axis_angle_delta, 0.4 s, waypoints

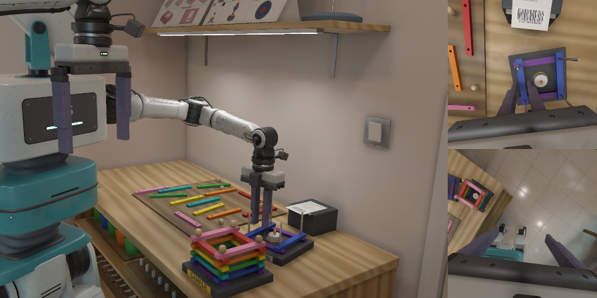R 356 -110 405, 0 0 -100, 0 -100 0, 128. L 436 463 66, 0 0 -100, 98 -22 0, 27. Base. Camera 925 -667 572, -47 85 -23, 87 49 3

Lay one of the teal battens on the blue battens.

right position: 0.0 0.0 0.0
left position: -3.3 1.9 7.3; rotation: -0.05 0.27 -0.96 1.9
